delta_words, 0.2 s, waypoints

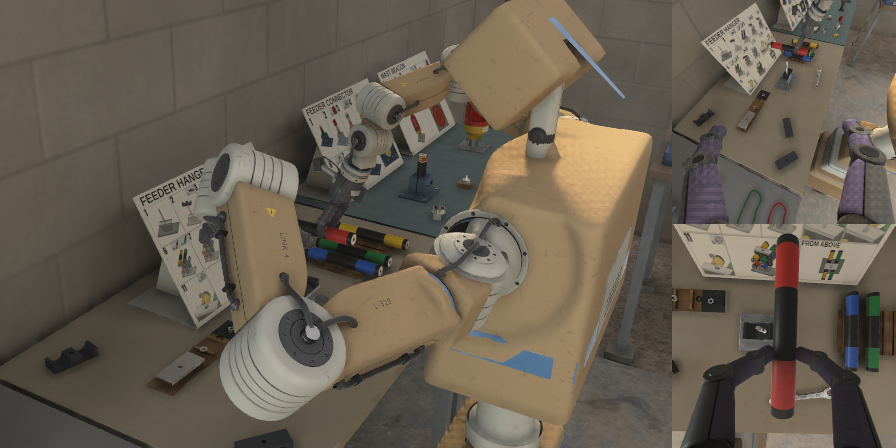R 5 702 1469, -34 92 19, 47 0 88, 19, tips 0 -18 145, 0 18 146. L -96 491 982, 6 63 77, 100 -2 -6, 126, tips 0 75 146, 0 -74 147. Base. Camera 894, 2 43 90, 100 -4 0

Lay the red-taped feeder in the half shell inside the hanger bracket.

R left 23 down 8 near 47 tipaway 0 close 15t500526487i500462478 L right 0 tipaway 0
